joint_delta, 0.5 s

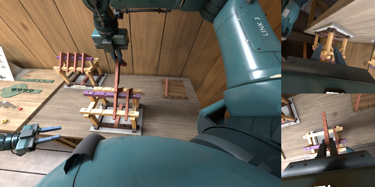R joints 120 26 -102 95 -78 91 97, 484 -106 412, 22 -14 -96, -50 -86 1, 11. L joints 56 63 -89 73 -22 68 63, 433 275 132, 0 -91 -41, 100 0 0, 38. Torso joints 473. Base. Head -25 48. Camera 100 -33 619, 61 -28 -74, -42 -91 0

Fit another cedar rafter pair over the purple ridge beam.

R435359487461467446605489 L500500500501500500500500 B500500500 E500500
